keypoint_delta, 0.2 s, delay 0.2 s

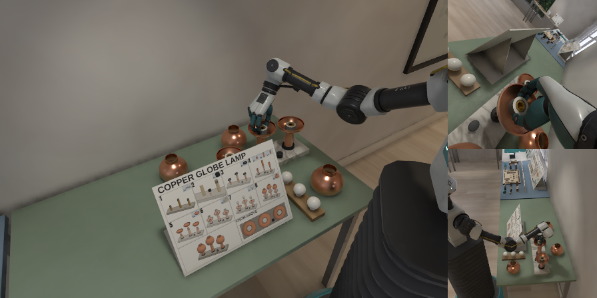R 120 663 928, 1 100 0, -70 1 -71, 35, tips 16 20 124, 24 69 126, 6 70 125, -10 40 61, -21 40 55. Base. Camera 857, -3 64 77, 100 5 0

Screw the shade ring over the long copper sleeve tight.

R500501501501500462499500536t501523494i498485496m500489496r500501495l500501497 B500500500
